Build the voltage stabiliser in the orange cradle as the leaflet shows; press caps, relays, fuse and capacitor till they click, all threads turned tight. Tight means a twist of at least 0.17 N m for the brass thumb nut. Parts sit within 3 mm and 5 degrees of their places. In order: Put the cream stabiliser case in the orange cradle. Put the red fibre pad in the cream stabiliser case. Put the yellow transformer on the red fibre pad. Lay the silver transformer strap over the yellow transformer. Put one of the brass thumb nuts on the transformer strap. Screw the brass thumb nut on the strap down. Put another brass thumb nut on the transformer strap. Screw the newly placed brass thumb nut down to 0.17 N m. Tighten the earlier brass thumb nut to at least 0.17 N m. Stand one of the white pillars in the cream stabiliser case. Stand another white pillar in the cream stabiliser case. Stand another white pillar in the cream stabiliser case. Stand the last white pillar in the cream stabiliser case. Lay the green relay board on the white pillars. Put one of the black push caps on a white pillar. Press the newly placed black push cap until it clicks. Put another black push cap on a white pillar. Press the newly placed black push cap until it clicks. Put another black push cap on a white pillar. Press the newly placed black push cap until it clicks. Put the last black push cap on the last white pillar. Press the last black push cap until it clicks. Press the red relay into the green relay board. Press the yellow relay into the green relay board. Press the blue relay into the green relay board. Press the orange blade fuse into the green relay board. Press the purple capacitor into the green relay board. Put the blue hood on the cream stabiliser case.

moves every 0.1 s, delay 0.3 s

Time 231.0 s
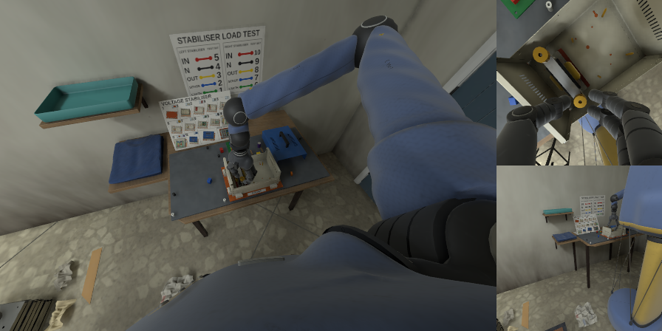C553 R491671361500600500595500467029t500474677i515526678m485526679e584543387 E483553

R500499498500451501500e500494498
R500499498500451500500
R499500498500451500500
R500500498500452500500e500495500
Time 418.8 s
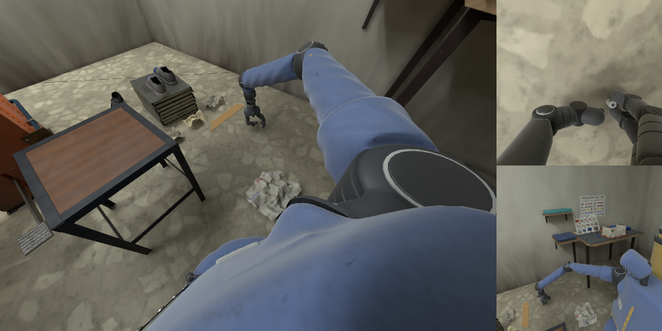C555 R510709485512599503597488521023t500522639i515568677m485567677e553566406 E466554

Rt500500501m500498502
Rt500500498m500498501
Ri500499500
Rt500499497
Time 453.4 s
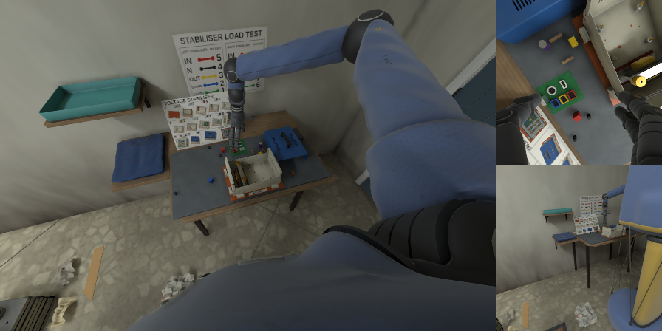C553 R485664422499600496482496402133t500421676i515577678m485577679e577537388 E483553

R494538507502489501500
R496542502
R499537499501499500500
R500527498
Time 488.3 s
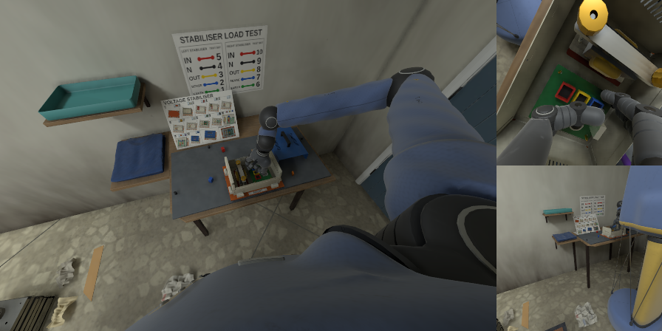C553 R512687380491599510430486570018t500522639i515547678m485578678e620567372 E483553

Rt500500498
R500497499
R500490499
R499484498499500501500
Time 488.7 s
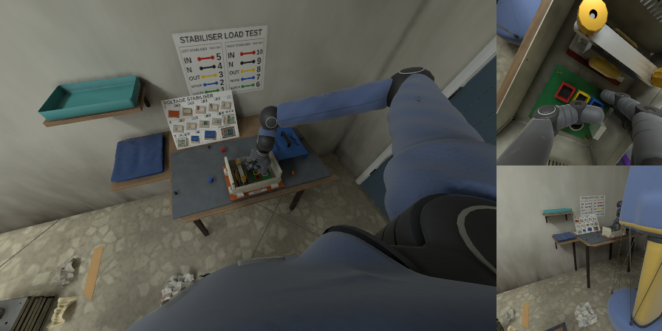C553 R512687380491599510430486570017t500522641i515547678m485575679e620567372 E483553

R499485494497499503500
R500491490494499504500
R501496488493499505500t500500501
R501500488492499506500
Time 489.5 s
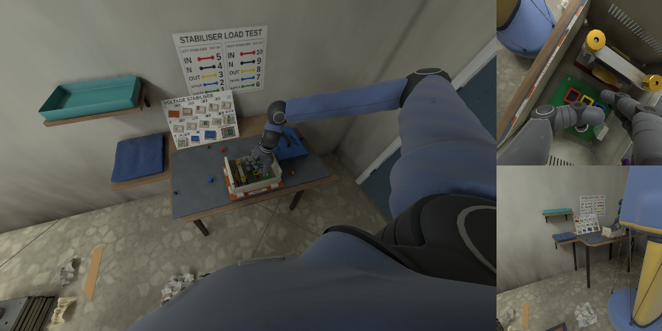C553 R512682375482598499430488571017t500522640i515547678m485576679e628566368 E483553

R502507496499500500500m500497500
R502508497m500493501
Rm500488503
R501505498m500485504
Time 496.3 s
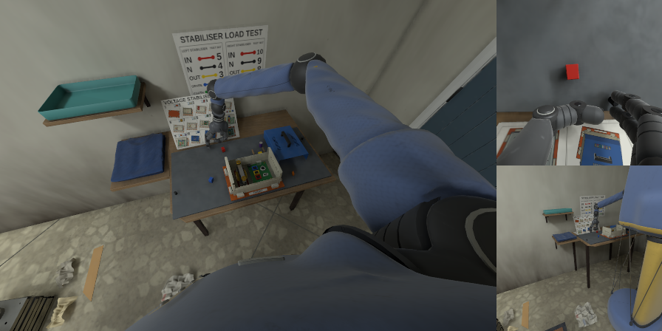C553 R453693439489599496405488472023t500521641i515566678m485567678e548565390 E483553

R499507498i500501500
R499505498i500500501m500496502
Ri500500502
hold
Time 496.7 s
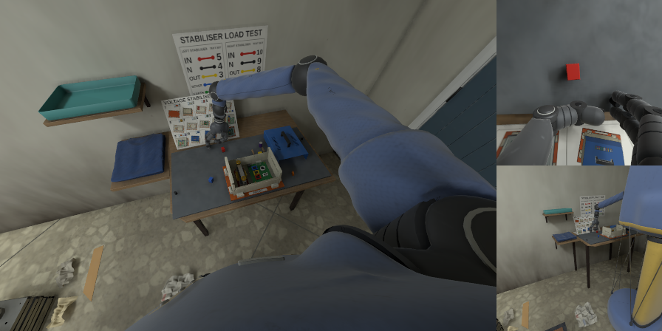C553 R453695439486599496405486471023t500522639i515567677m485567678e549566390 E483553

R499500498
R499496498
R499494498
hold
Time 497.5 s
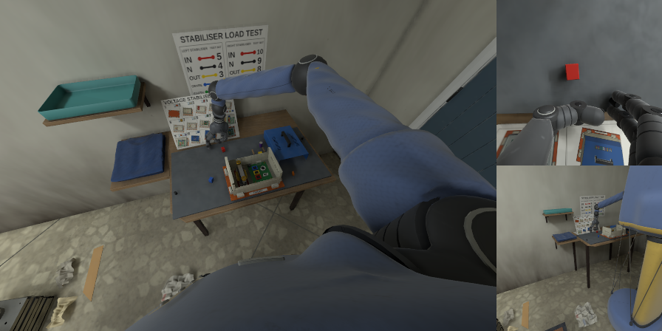C553 R453694439488599496405487471021t500521639i515568679m485563680e549566390 E483553

R499488499
R500475499
R500459499e502476503
R500451498
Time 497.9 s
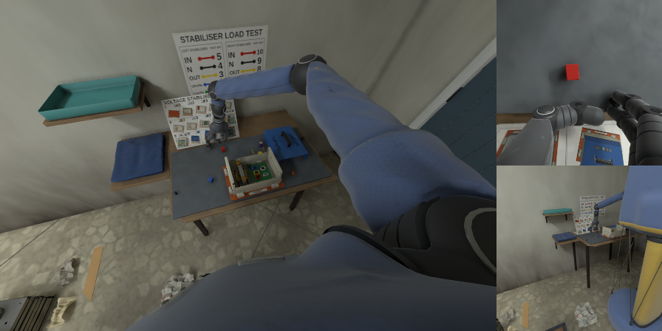C553 R453694439488599497405487471021t500522639i515568679m485563680e549565390 E483553

R501446497500499499500
R505449494499497499500
R511458488499494499500
R517467482499491500500
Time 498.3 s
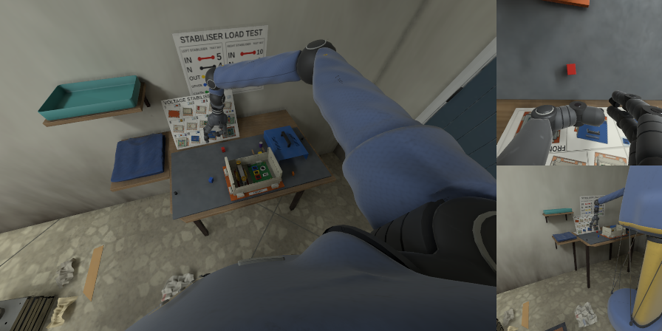C553 R453677438488599497405487471021t500522639i515568679m485563680e552556391 E483553

R525479474499487500500
R531488468499483500500e533487496
R537495463499480500500e535489495
R539497460499478499500e538492494
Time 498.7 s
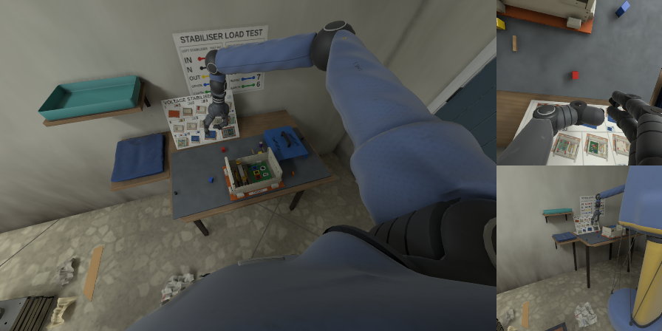C553 R459660433488599496409487462021t500522639i515568679m485563680e560546390 E483553

R540499459499478500500e537495493
R541501459499477500500e539495491
R541499459499477500500
R541500458498478499500
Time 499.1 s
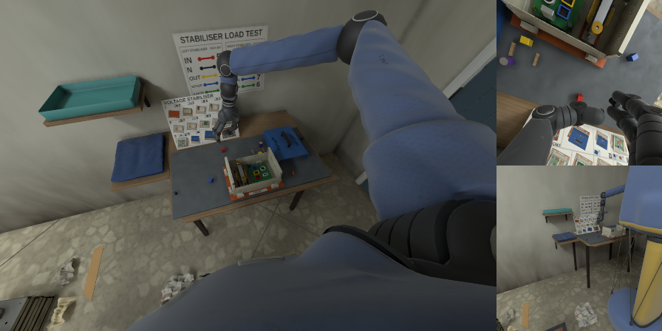C553 R474658418490599493424488436021t500522639i515568679m485563680e576540388 E483553

R540499459498478499500
R539502460498478499500e532497489
R537509462499479499500i500498498m500507497e528500490
R533516466499481500500t500500499m500509496e526505490
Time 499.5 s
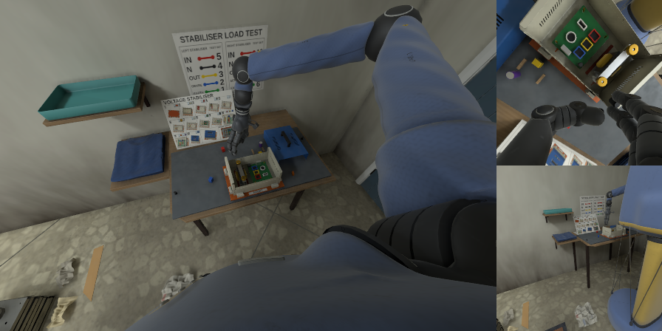C553 R491658401493599490448488415021t500521639i515568679m485563680e593537384 E483553

R526527472499485500500
R519534479499489499500i500498499m500508497
R512537486499493499500i500498500m500504499
R506536492t500500501i500500502m500498502
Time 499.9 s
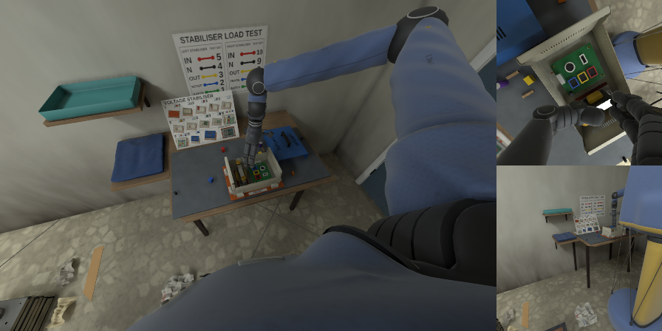C553 R506663386496599488475487404023t500522638i515567677m485568677e606536380 E483553

R503528496500499500500e498516502
R500518498
R499508499
hold
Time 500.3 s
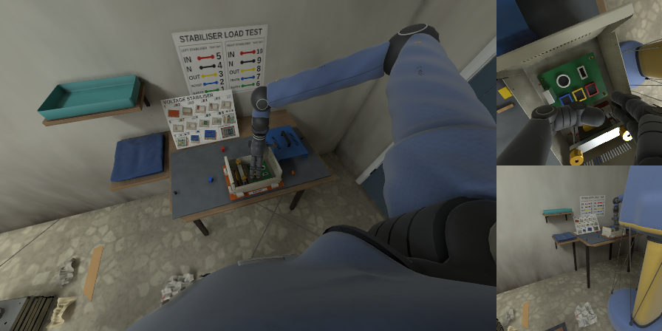C553 R511678381498599486483486402024t500522638i515564678m485573676e608545379 E483553

hold
hold
hold
hold
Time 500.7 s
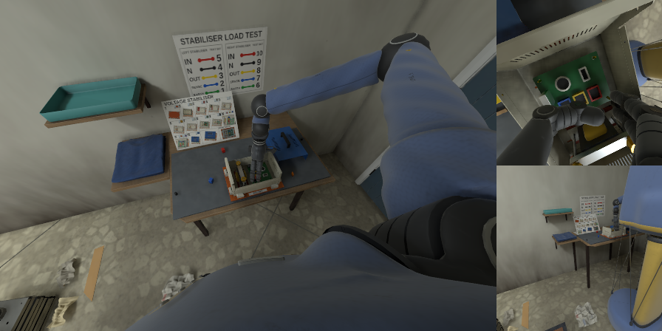C553 R511684381498599487483486402024t500521639i515564679m485572677e607549380 E483553

hold
R500500499
R500502500
R499503500
R499503500499499500500
R499502499
R499502499500500500500
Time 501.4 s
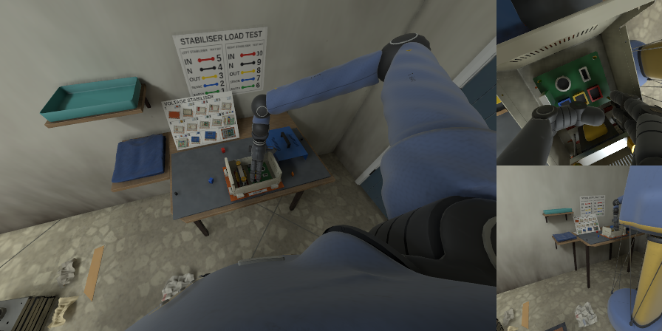C553 R511685381498599487483486402023t500522639i515564679m485572677e607550380 E483553

hold
R500498499
R500497499
hold
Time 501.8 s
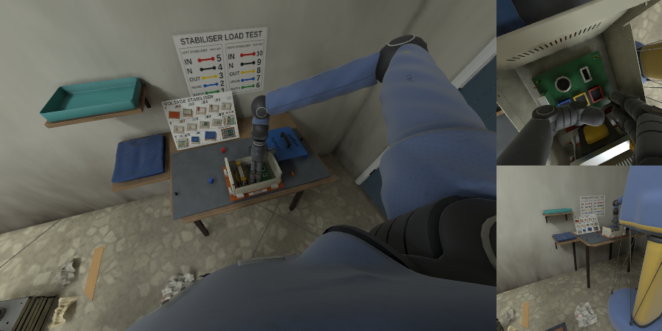C553 R511686382498599485484485402024t500521639i515564679m485572677e606551380 E483553

hold
hold
hold
R499496499
R499495499
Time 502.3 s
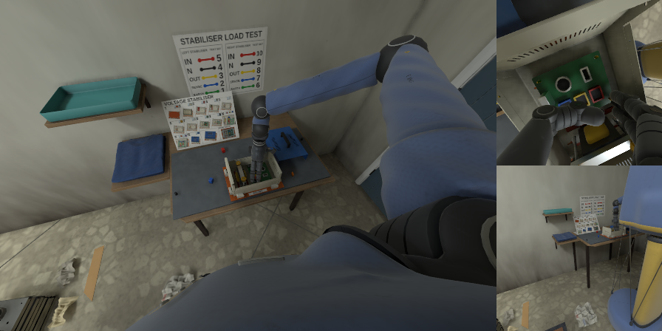C553 R511686382498599486484486402023t500522639i515564679m485572677e606551380 E483553

R499496499
hold
R499498499
hold
hold
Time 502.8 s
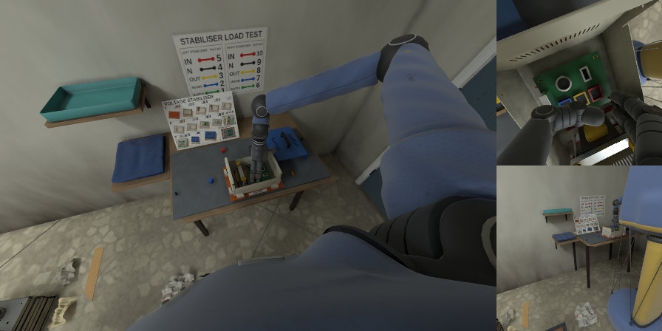C553 R511685382498599486484486402024t500522639i515564679m485572677e607550380 E483553

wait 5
R500499500
R500500501498500501500
R500501502497500501500
R500502501
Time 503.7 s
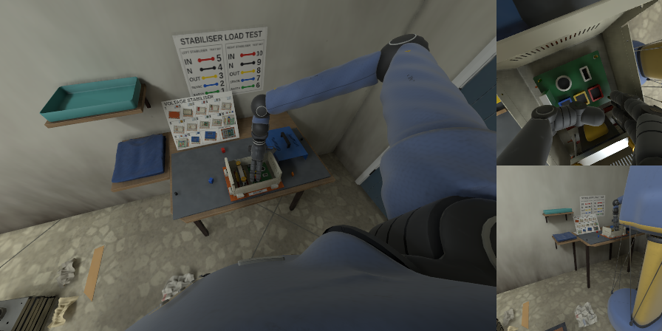C553 R511685382498599486484486402023t500522639i515564679m485572677e606550380 E483553

R500502499
hold
R499500498
R499501499
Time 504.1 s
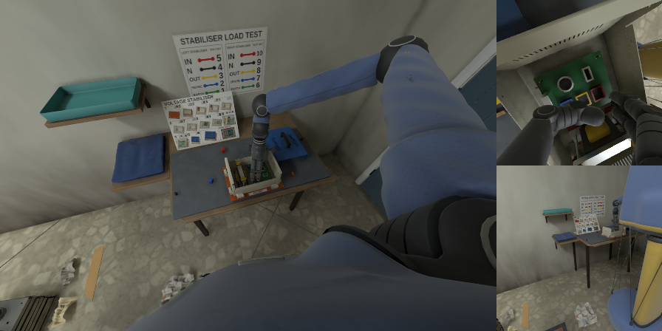C553 R511686383497599483484483403024t500521639i515564679m485572677e607551380 E483553

R500503499
R500503499
R499498499
hold
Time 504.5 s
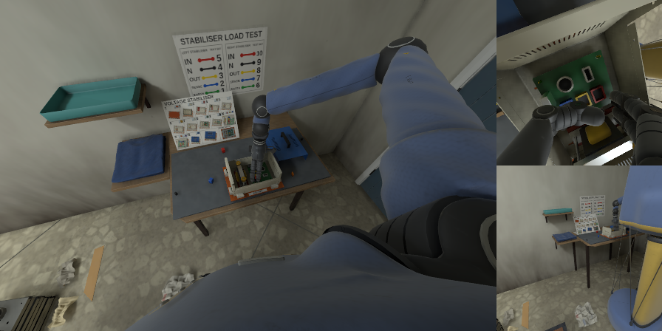C553 R511687383497599483484483403023t500522639i515564679m485572677e607552380 E483553

hold
R500499498
hold
hold
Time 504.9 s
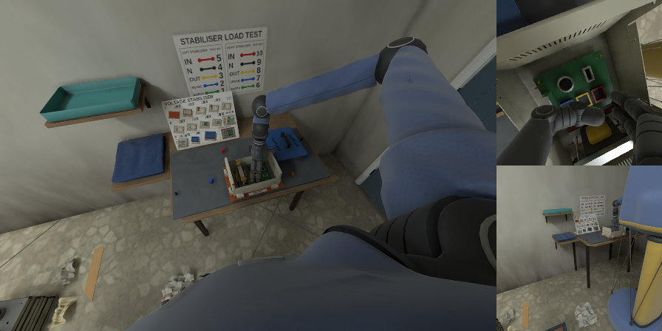C553 R511687383497599483484483403023t500522639i515564679m485571677e607552380 E483553

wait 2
R499500499
hold
R500500498
hold
R499500498
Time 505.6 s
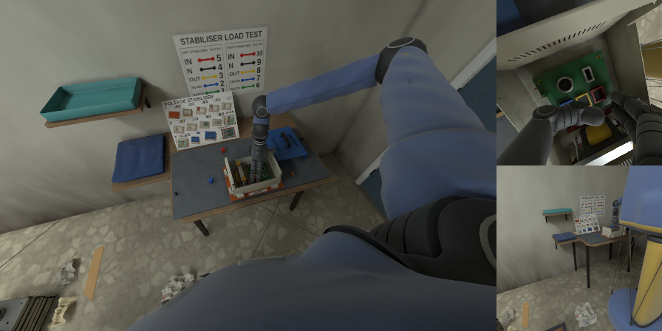C553 R511687383497599483484483403023t500522639i515564679m485571677e607552380 E483553

hold
R499500499
hold
hold
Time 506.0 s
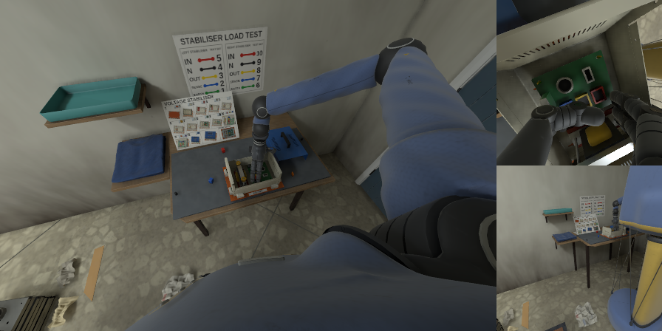C553 R511688382497599483484483403023t500522639i515564679m485571677e607552380 E483553

R499500499
hold
hold
R499499498
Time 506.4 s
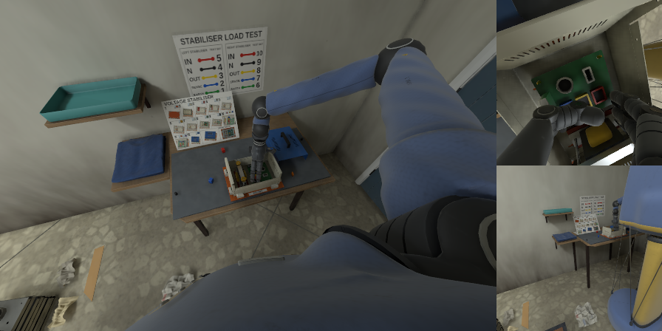C553 R511688382497599483484483403023t500522639i515564679m485571677e606552380 E483553

R499500498
hold
hold
R499499499
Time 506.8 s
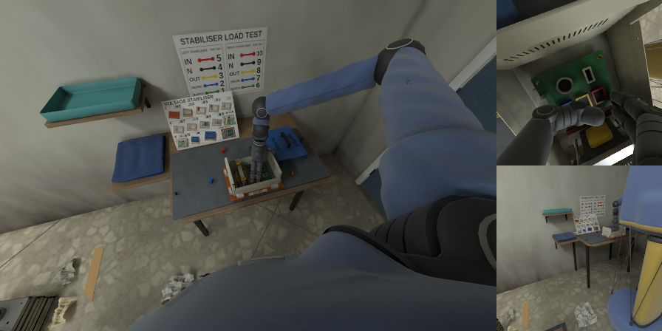C553 R511688382497599483484483403023t500522639i515564679m485571677e606553380 E483553

R499500499
hold
R499500498
hold
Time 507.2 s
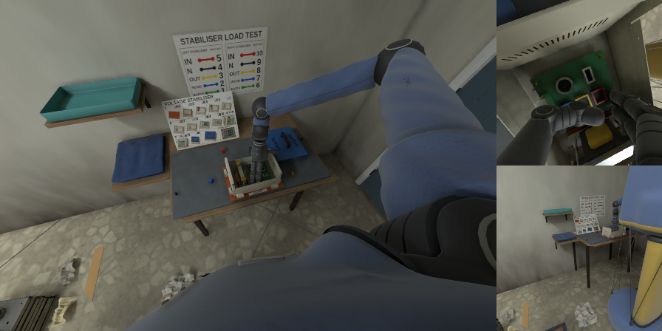C553 R511689382497599483484483403023t500522639i515564679m485571677e606553380 E483553

hold
R500500499
hold
R499500499
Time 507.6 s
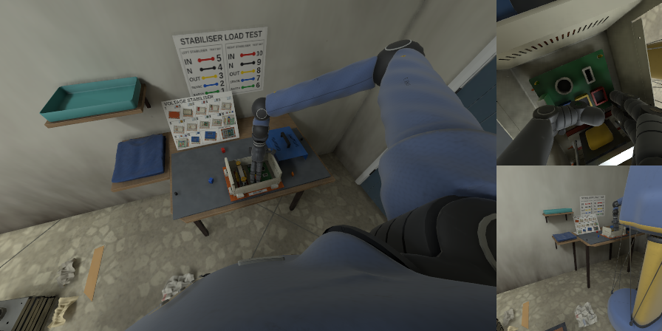C553 R511689382497599483484483403023t500522639i515564679m485571678e606553380 E483553

hold
hold
hold
hold
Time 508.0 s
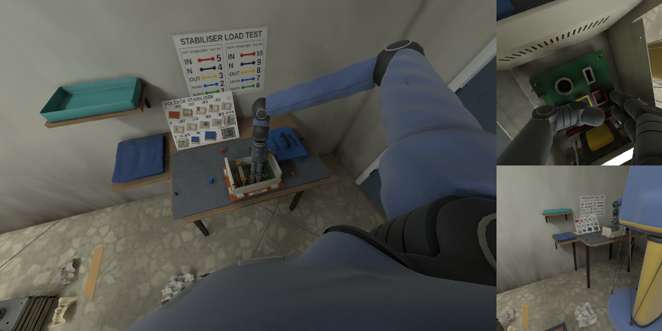C553 R511690382497598483484483403023t500522639i515564679m485571678e606553380 E483553

R500500498
R500501498
hold
hold
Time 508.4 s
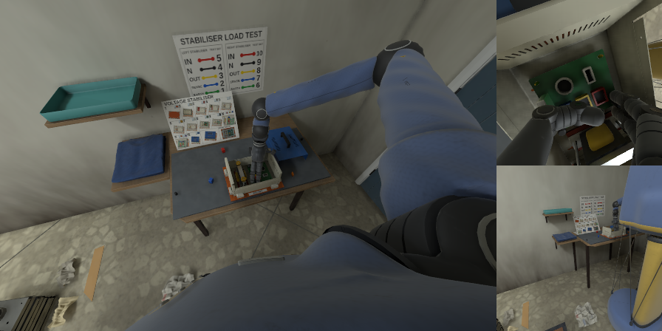C553 R511690382497598483484482403023t500521639i515564679m485571678e606554380 E483553

hold
hold
R499499499
hold
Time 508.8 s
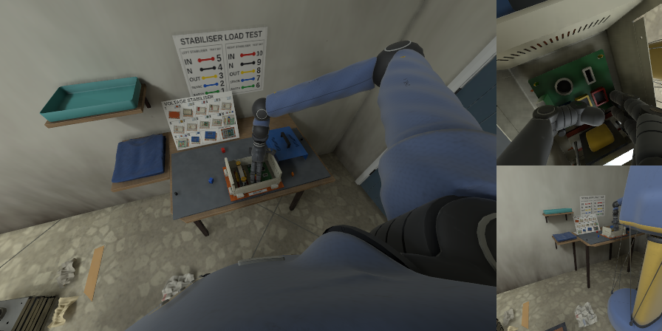C553 R511690382497598482484482403023t500522639i515564679m485571677e606554380 E483553

hold
R500498498
hold
hold
R499500499
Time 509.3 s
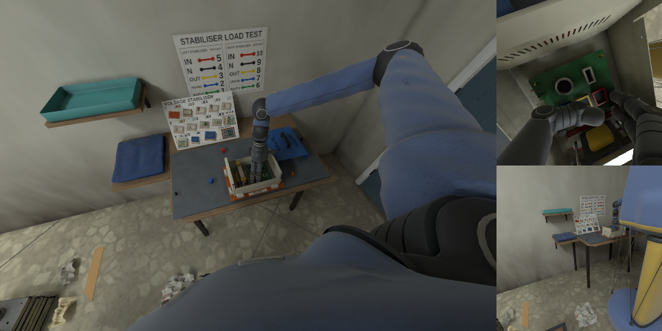C553 R511690382497598483484482403023t500522639i515564679m485571677e606554380 E483553

hold
hold
R500500498
hold
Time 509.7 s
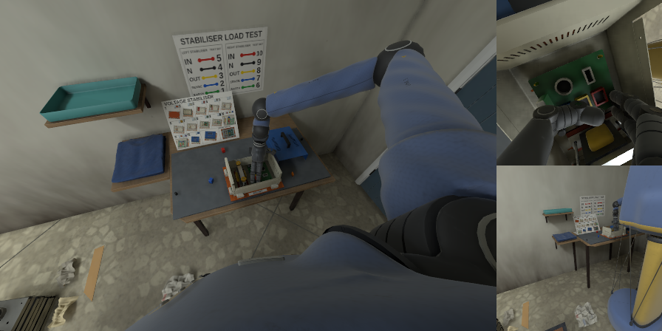C553 R511690382497598483484483403023t500522639i515564679m485571677e606554380 E483553

hold
hold
hold
R499499499
